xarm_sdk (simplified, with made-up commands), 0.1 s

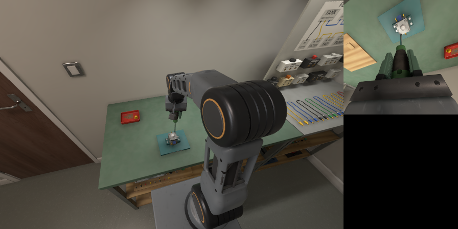R 444 11 234, 0 0 -100, 25 97 0, 31. Base. Head -15 47. Camera 16 146 715, 66 -18 -73, -26 -97 0
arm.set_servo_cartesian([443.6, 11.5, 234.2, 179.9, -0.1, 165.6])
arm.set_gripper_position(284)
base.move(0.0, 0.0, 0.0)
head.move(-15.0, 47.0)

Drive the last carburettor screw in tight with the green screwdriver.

arm.set_servo_cartesian([443.7, 12.1, 230.1, 180.0, -0.1, 158.1])
arm.set_gripper_position(216)
